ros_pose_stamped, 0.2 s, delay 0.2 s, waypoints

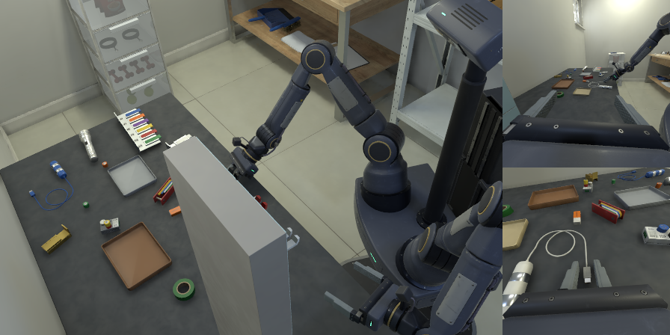R 568 -328 770, 79 22 -58, 26 -97 0, 28. L 348 249 968, 59 -81 -7, -80 -57 -15, 110. Base. Camera 590 785 1963, -7 -69 -72, -98 20 -9
right_pose: {position: {x: 0.5684, y: -0.3281, z: 0.7698}, orientation: {x: -0.880, y: -0.117, z: -0.456, w: 0.062}}
right_gripper: {position: 0.0278}
left_pose: {position: {x: 0.3484, y: 0.2493, z: 0.9683}, orientation: {x: 0.625, y: -0.381, z: 0.630, w: 0.261}}
left_gripper: {position: 0.1100}
base: {forward: 0.0000, left: 0.0000, turn_left: 0.000}

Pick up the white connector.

right_pose: {position: {x: 0.5695, y: -0.3273, z: 0.7662}, orientation: {x: -0.880, y: -0.117, z: -0.456, w: 0.062}}
left_pose: {position: {x: 0.3481, y: 0.2490, z: 0.9685}, orientation: {x: 0.625, y: -0.381, z: 0.630, w: 0.261}}
base: {forward: 0.0001, left: 0.0003, turn_left: 0.001}
